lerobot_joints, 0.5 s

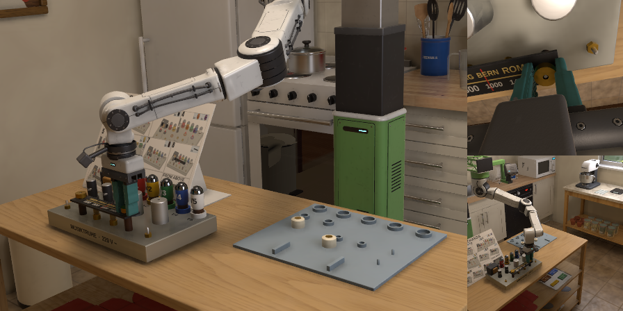R joints -34 73 98 69 -76 -77 144, 877 -51 99, 0 0 -100, 3 100 0, 26. Torso joints 519. Base. Camera 1754 1078 608, -71 -65 -27, -66 75 -5
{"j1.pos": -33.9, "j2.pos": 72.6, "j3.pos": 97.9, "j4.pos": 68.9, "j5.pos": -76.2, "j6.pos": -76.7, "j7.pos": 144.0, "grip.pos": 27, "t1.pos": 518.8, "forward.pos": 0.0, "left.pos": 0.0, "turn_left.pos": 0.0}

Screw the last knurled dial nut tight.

{"j1.pos": -34.0, "j2.pos": 72.4, "j3.pos": 97.5, "j4.pos": 68.9, "j5.pos": -75.8, "j6.pos": -77.0, "j7.pos": 137.2, "grip.pos": 38, "t1.pos": 518.9, "forward.pos": 0.0, "left.pos": -0.2, "turn_left.pos": 0.0}
